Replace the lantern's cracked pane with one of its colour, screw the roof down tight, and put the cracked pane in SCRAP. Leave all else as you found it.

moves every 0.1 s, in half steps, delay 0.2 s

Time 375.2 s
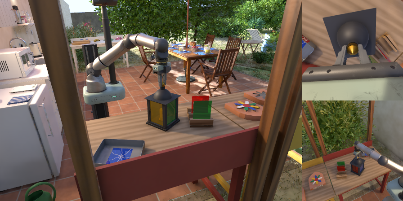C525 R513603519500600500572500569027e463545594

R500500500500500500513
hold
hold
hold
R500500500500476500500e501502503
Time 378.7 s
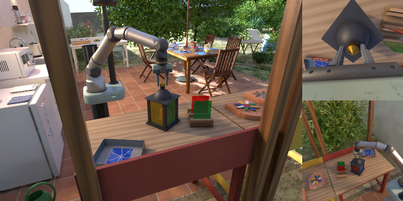C525 R513603519500600500597500525040e441531572

R500500500500462500500
R500500500500492500500
hold
R500500500500500500460
hold
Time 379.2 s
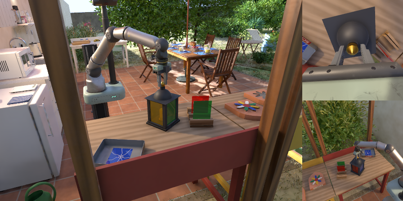C525 R513602519500600500574500568040e439531570

hold
hold
R500500500500526500500
R500500500500570500500
R500500500500598500500
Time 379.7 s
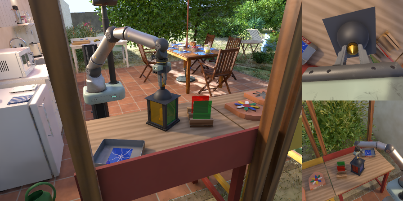C525 R513603519500600500576500565027e439531570

R502500501500606500500
R502500501500610500500
R502500501500610500500e516502522
R502500501500608500500
R502500501500608500500
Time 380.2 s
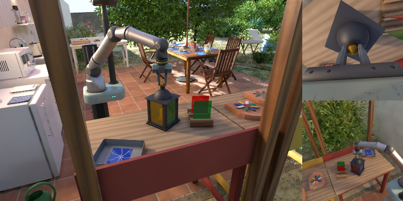C525 R513603519500600500597500476027e442531573

R502500501500608500500
R502500501500608500500
R502500501500608500500e516506522
R502500501500608500500
R502500501500608500500
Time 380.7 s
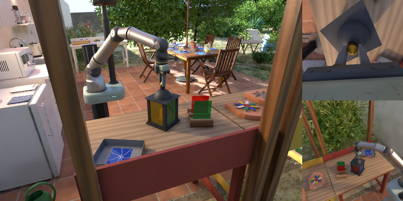C525 R513603519500600500528500404027e446531578

R502502501500610500500
R502502501500610500500
R502500501500608500500e517510520
R502502501500608500500
R502502501500608500500
